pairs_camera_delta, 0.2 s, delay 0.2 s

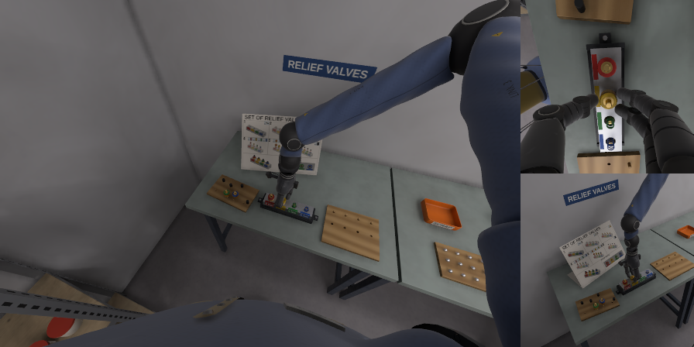R 103 117 874, 0 63 77, 45 -69 57, 28, tips 0 -26 176, 15 25 179, -15 24 178. Base. Camera 824, 0 -64 -77

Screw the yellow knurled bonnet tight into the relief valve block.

position x=+0 y=-1 z=+0 rotation rx=-0.1 ry=+3.9 rz=+4.8 grip=-21 thumb thumb_x=+0 thumb_y=+4 thumb_z=+0 index index_x=+0 index_y=-5 index_z=-1 middle middle_x=+0 middle_y=-7 middle_z=+0 | base forward=+0 left=+0 turn_left=+0.0
